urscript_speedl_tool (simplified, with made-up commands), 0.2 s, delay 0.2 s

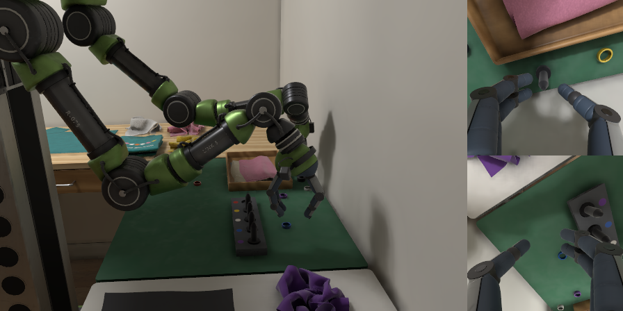R 127 407 793, 0 100 0, -94 0 35, 42, tips 0 -30 145, 12 29 147, -12 29 146. L 210 446 1196, 8 100 0, 30 -3 95, 35, tips 0 27 145, 12 -25 146, -12 -25 146. Base. Camera 509, -1 33 94, 100 2 0

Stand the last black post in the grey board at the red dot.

right: speedl(in_tool([0.000, 0.000, 0.000, 0.00, 0.00, 0.00]), a=5)
right: rq_move(170)
right: set_thumb([0.000, 0.000, 0.000])
right: set_index([0.000, 0.000, 0.000])
right: set_middle([0.000, 0.000, 0.000])
left: speedl(in_tool([0.002, 0.000, 0.035, 0.00, 0.00, 0.00]), a=5)
left: rq_move(184)
left: set_thumb([0.000, 0.000, 0.000])
left: set_index([0.000, 0.000, 0.000])
left: set_middle([0.000, 0.000, 0.000])
set_base([0.000, 0.000, 0.00])
